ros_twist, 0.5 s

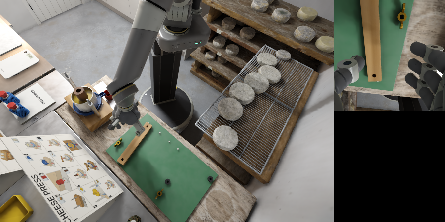R 486 -372 124, 5 -8 -100, -80 -60 1, 72, tips 0 -54 176, 30 41 178, 0 42 178, -30 41 178. Base. Camera 827 -331 856, -44 19 -88, 31 95 5

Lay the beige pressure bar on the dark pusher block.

twist: {linear: {x: 0.069, y: 0.029, z: -0.095}, angular: {x: 0.14, y: 0.09, z: 0.09}}
gripper: {position: 0.058}
thumb: {thumb_x: 0.000, thumb_y: 0.014, thumb_z: 0.000}
index: {index_x: 0.000, index_y: -0.006, index_z: 0.000}
middle: {middle_x: 0.000, middle_y: -0.006, middle_z: 0.000}
ring: {ring_x: 0.000, ring_y: -0.005, ring_z: 0.000}
cmd_vel: {linear: {x: 0.000, y: 0.000}, angular: {z: 0.000}}
